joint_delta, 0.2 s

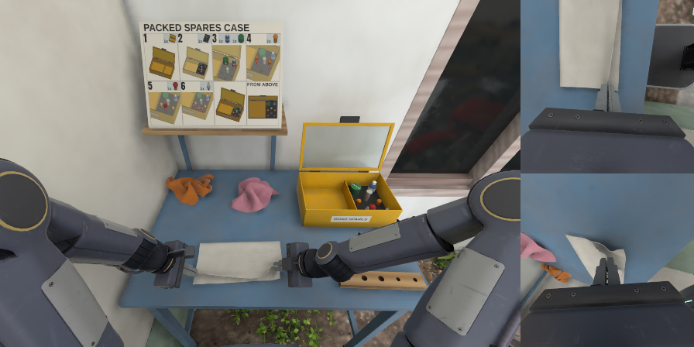R joints 20 36 29 137 25 -10 56, 373 -55 39, 32 52 -79, -93 0 -38, 2. L joints -17 22 -36 133 40 24 -146, 351 203 42, 18 -34 -93, -98 0 -19, 1. Torso joints 475. Base. Head 0 41. Camera 56 0 697, 75 0 -66, 0 -100 0

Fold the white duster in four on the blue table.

R502509499502498495499498 L482517485495483506528499 B500500500
